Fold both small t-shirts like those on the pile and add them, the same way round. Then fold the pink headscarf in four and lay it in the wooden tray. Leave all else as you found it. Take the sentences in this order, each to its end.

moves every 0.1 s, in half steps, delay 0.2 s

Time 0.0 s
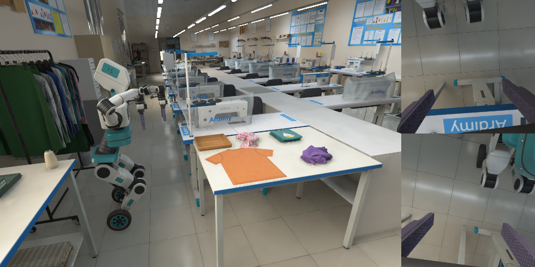C522 R387637634500600500474500596128e357580566 L410652721500600500474500596128e366596781

hold
R510500518501500498500 L489492509501500498500
R526500548502500494500 L475482524502500494500
R534498568502500489500 L464474533502500489500
R536498572503500488500 L462472535502500489500
R538498570505500489500 L462472532504500491500
R539498571505500489500 L462474532503500492500
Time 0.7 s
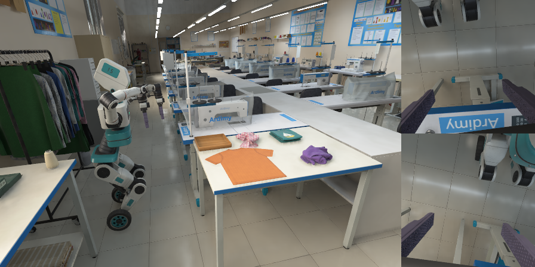C522 R393637644505600501474501597128e359573573 L404648727506600501474500596128e361594786

R539498571505500489500e540480552 L462472535503500492500
R538498570503500488500e556496546 L462472535503500492500
R538498570505500489500e557502547 L464472533504500491500
R538498570505500489500e555506548 L462474535504500491500
R528498552e539508535 L472480525502500494500
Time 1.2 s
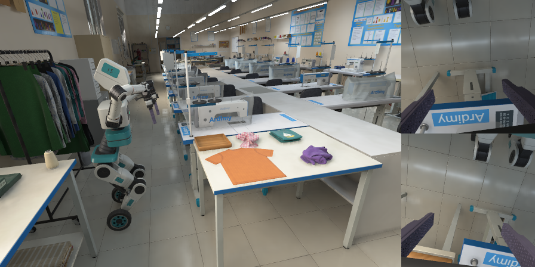C522 R402637662514599503474501597128e369565589 L395641735514599504474500596128e350591797

R512500522502500497500 L488492511
hold
hold
R500500500
R500496500 L500496500
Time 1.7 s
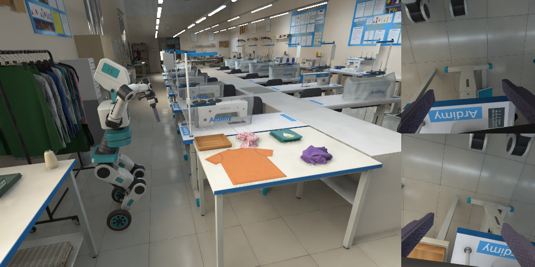C522 R407637673519598505474500597128e377566596 L389636740519598505474500596128e343590801

R500486500e501488498 L500486500e498482499
R500474500e503472499 L501474498e497468501
R500464500e501462498 L500462500e500460500
R500454500e498458499 L500454500e500458500
R500450500e497458501 L500450500e501456498
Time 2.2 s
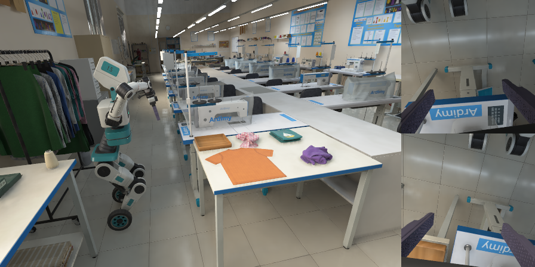C522 R407632673519598505474500597128e377563596 L389632740519598505474500596128e343587801

R500454500e498458499 L498456499e500458500
R500456500e500458500 L500458500e500458500
R500458500e500458500 L500458500e500458500
R500460500e500460500 L500458500e500458500
R500462500e500460500 L500460500e500460500
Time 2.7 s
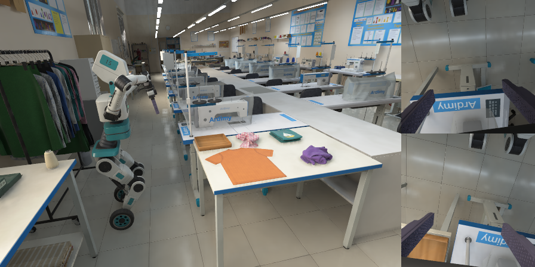C522 R407619673519598505474500597128e377551596 L389619740519598505474500596128e343575801

R500462500e500460500 L500462500e500460500
R500460500e500460500 L500460500e500460500
R500460500e500460500 L500460500e500460500
R500460500e500460500 L500460500e500460500
R500462500e500460500 L500462500e500460500
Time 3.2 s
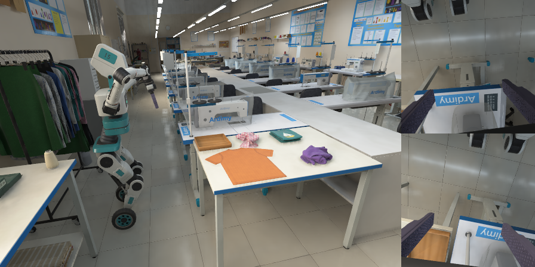C522 R407608672519598505474500597128e377540596 L389608740519598505474500596128e343564801

R500466500e500460500 L500466500e499462502
R500474500e503464499 L500474500e501466503
R500486500e503480499 L500488500
hold
hold
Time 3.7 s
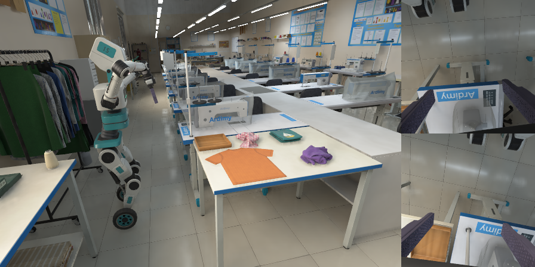C522 R407599673519598505474500597128e377529596 L389599740519598505474500596128e343553801

hold
hold
hold
B500500497
B500500491
R500500500 B500500483
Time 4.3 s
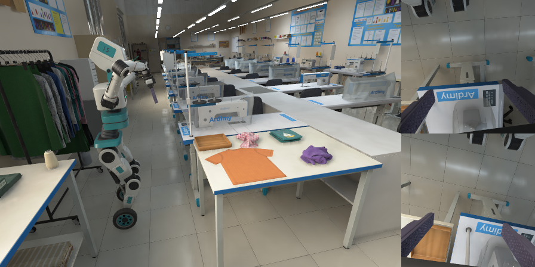C522 R407599672519598505474500597128e377528596 L389599740519598505474500596128e343553801

B500500475
B500500467
L501498498 B500500460
R499500497 B500500453
B500500446
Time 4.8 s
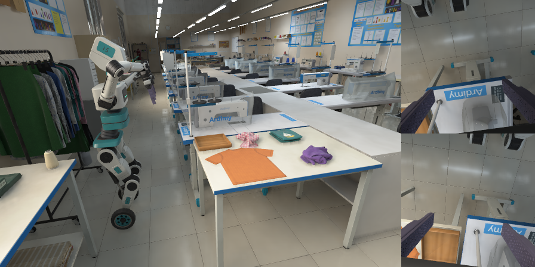C522 R406599663520598503483500599128e371528591 L394599732519598503483500598128e352553798

B500500440
B500500435
B500500431
L501500498 B500500427
B500500423
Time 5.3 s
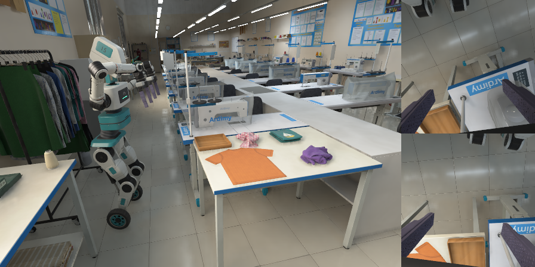C522 R400599641520598499506500600128e350528579 L403599711520598499505500600128e376552786

B500500421
B500500420
B500500419
B500500419
B500500420
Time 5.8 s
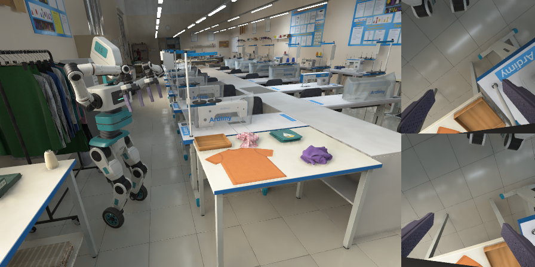C522 R383599616519598493535500594128e318528571 L408599681518598493535500594128e404552761

B500500422
B500500424
B500500427
B500500432
B500500437
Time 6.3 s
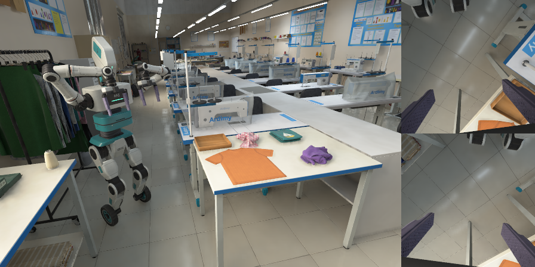C522 R360599596516598488561500579128e284528573 L403599651516598488561500579128e423552728

B500500442
B500500448
B500500454
L501500503 B500500461
B500500469
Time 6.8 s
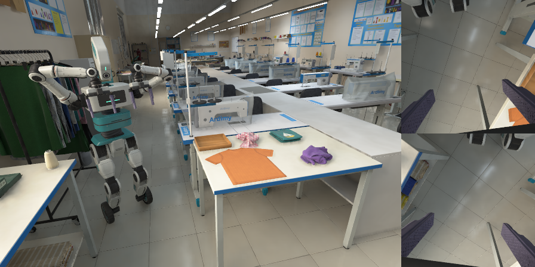C522 R341599587513598485576500564128e259528582 L395599632513598485576500565128e431552699

R502500501 B500500477
B500500485
L502500501 B500500493
B504500495
B514500490
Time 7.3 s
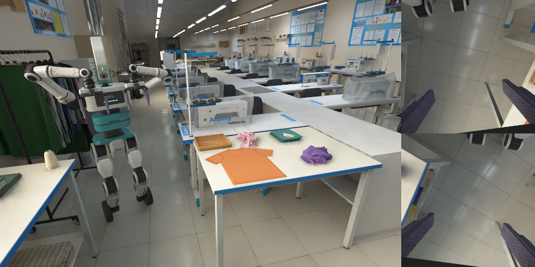C522 R331599584511598484583500556128e249528588 L389599623511598484583500556128e432552686

B528500482
B540499474
L502504494 B550498467
B556498462
B560498459
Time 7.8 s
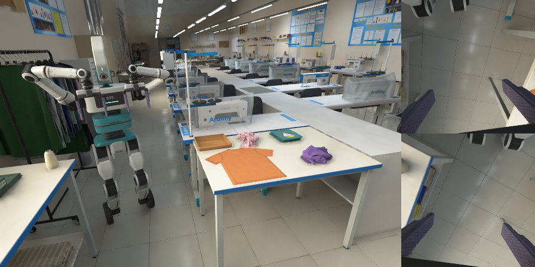C522 R331599574510598483586500551128e249528582 L392599610510598483586500551128e438552670

B562498458
B561498459
B556498462
B548498467
B539498473
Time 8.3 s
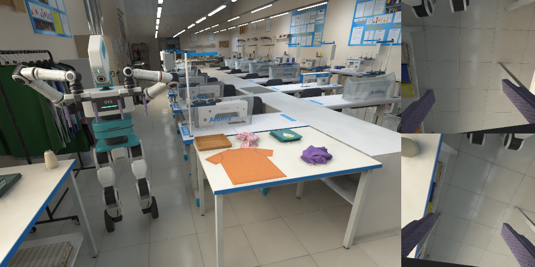C522 R330599539507598482593500536128e251528564 L396599564507598482593500536128e451553621

B528499480
B515500489
R501498503 B505500497
B503500501
L501498503 B508500501
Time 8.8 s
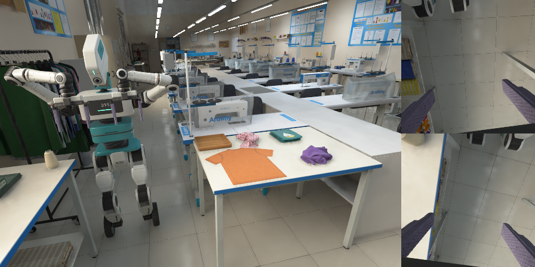C522 R327599524506598481596500528128e250528553 L395599544506598482596500529128e454553592

B514500500
B520500500
B525500500
B529500500
B533500500
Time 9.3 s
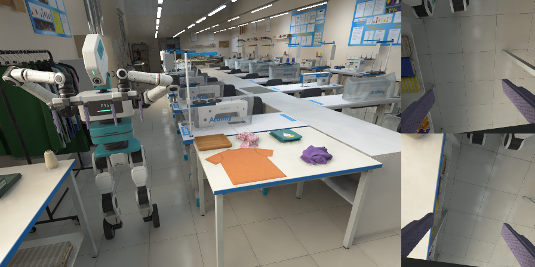C522 R330599518506598481596500529128e252528547 L397599538506598481596500529128e456553587

B538500500
B542500500
B546500500
B549500500
B553500500
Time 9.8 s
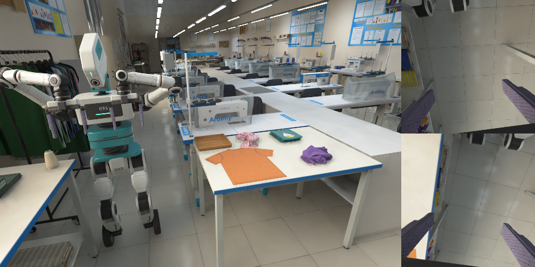C522 R336599498506598481596500529128e258528529 L403599518506598481596500529128e462553568

B557500500
B560500501
B562500501
B564500500
B567500500
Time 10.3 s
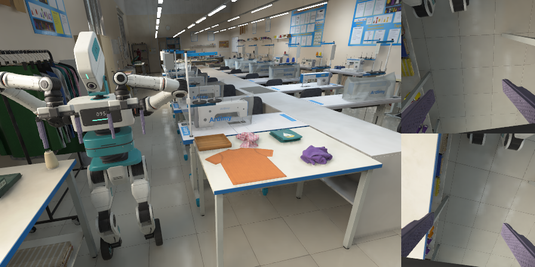C522 R345599468506598481596500529128e266528500 L412599488506598481596500529128e470553539

B569500500
B570500501
B572500501
B573500500
B573500500
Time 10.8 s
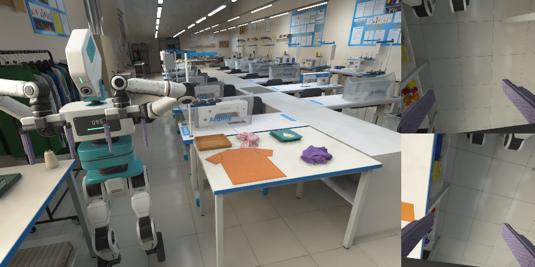C522 R355599436506598481596500529128e277528464 L422599456506598481596500529128e481553504

B573500500
B573500500
B573500501
B572500501
B571500500
